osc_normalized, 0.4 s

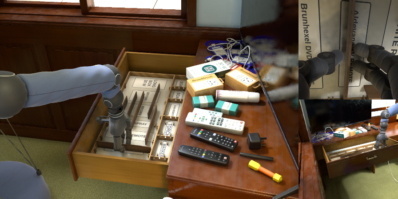R 747 -296 722, 4 10 -99, 32 94 11, 14, tips 0 -19 177, 15 18 178, -15 18 178. Base. Camera 808 -1457 1823, 4 79 -61, 99 -10 -7

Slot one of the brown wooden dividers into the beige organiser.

[0.000, 0.000, 0.000, 0.000, 0.000, 0.000, 1.00, 0.000, 0.046, 0.000, 0.000, -0.040, 0.000, 0.000, -0.047, 0.001, 0.000, 0.000, 0.000]
